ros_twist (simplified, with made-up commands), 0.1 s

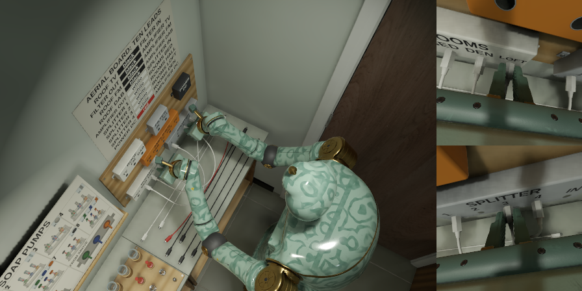R 653 -167 188, 65 1 -76, 2 -100 1, 14. L 657 35 187, 68 -1 -74, 0 -100 0, 13. Base. Camera 171 392 1593, 22 -36 -91, -87 -49 -2

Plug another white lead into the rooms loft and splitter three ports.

right_twist: {linear: {x: -0.006, y: 0.001, z: 0.011}, angular: {x: 0.01, y: 0.03, z: -0.02}}
right_gripper: {position: 0.028}
left_twist: {linear: {x: 0.006, y: 0.000, z: -0.009}, angular: {x: 0.00, y: 0.04, z: 0.02}}
left_gripper: {position: 0.029}
cmd_vel: {linear: {x: 0.000, y: 0.000}, angular: {z: 0.00}}
